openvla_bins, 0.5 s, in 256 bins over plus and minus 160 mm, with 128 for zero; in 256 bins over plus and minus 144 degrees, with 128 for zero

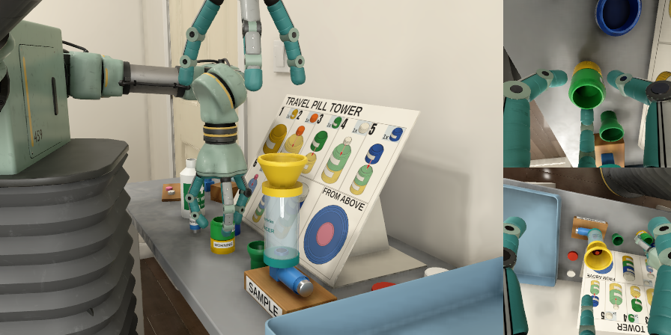R -7 -109 552, 0 98 22, -11 -22 97, 142, tips 0 -82 147, 71 41 147, -71 41 147. L -54 100 854, 1 98 22, 70 -16 69, 54, tips 0 35 147, 30 -17 146, -30 -17 147. Base. Camera 340, 0 -98 -22

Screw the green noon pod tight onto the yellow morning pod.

128 128 128 128 128 128 255 128 128 128 128 128 128 128 128 128 128 130 128 128 107 123 47 128 123 128 122 131 128 135 132 128 128 128 128
